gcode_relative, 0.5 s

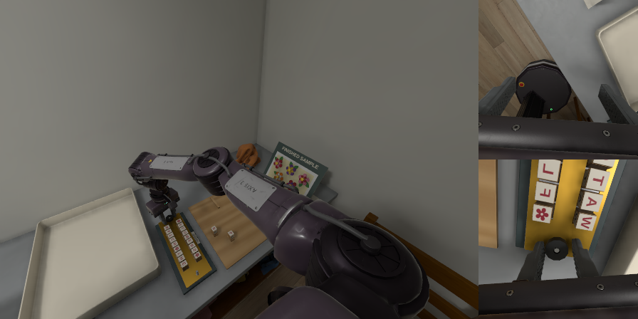R 641 -227 42, 0 0 -100, -7 100 0, 35. L 444 268 292, 0 0 -100, 67 -75 0, 110. Base. Camera 115 -65 668, 54 -62 -58, -75 -66 0

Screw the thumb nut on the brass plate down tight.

T1 G91 G1 X-0.9 Y-0.2 Z0.3 A0.1 B0.1 C57.2 S35.5
